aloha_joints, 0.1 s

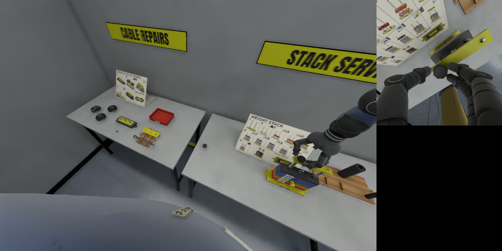R joints 112 56 -124 118 -71 4 -80, 650 -366 288, -1 0 -100, -65 -76 0, 37, tips 0 -30 177, 15 29 178, -15 29 179. Torso joints 889. Base. Camera 127 25 882, 59 29 -75, 43 -90 -1
[1.959, 0.970, -2.158, 2.060, -1.241, 0.072, -1.402, 0.24, 0.000, -0.030, 0.177, 0.015, 0.029, 0.178, -0.015, 0.029, 0.179, 0.889, 0.000, 0.000, 0.000]

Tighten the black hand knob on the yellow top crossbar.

[1.962, 0.974, -2.163, 2.064, -1.234, 0.068, -1.794, 0.24, 0.000, -0.031, 0.177, 0.015, 0.030, 0.178, -0.015, 0.029, 0.179, 0.889, 0.000, 0.000, -0.001]
